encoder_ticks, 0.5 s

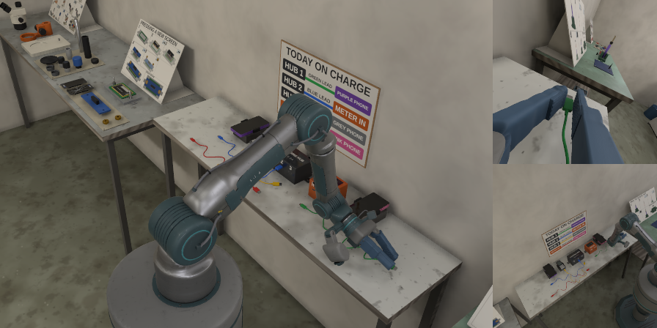R joints -16 60 104 -91 69 -23, 615 -79 915, 36 -87 -34, -90 -42 10, 14. Torso joints 255. Base. Camera -171 -862 2024, 31 74 -59, 92 -38 1
1872,2729,3236,1009,2835,1788,14,255,0,0,2048

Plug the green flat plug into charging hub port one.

1841,2691,3410,776,2833,1933,8,255,0,0,2048
